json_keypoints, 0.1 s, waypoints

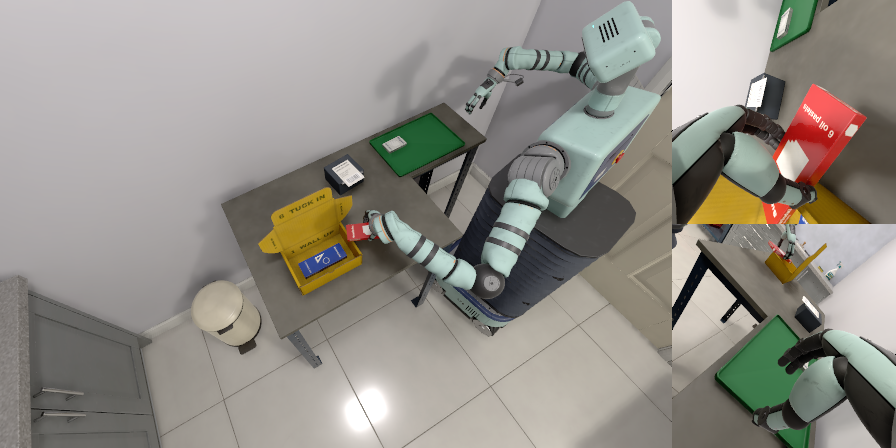R 428 -121 942, 2 14 -99, 17 98 14, 52, tips 12 7 104, 18 71 106, 4 71 105. L 318 569 915, 19 24 -95, -80 60 -1, 53, tips 13 -6 105, 17 -72 105, 3 -72 106. Base. Camera -77 962 1852, 44 -29 -85, -65 -76 -7
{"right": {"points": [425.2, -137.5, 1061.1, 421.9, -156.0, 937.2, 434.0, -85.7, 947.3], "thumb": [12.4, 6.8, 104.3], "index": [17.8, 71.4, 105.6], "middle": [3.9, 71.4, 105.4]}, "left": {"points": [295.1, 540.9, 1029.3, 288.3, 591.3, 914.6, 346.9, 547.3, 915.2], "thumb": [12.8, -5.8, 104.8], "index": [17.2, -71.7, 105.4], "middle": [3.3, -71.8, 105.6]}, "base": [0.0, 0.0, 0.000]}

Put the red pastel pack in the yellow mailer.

{"right": {"points": [425.2, -137.7, 1060.9, 421.9, -156.3, 937.0, 434.1, -85.6, 947.2], "thumb": [12.4, 6.5, 104.2], "index": [17.8, 71.6, 105.6], "middle": [3.9, 71.6, 105.5]}, "left": {"points": [309.6, 604.4, 1028.7, 300.3, 650.5, 914.5, 352.5, 624.2, 914.7], "thumb": [12.9, -16.9, 104.5], "index": [17.1, -65.1, 105.3], "middle": [3.4, -67.8, 104.5]}, "base": [0.9, -0.3, 0.000]}
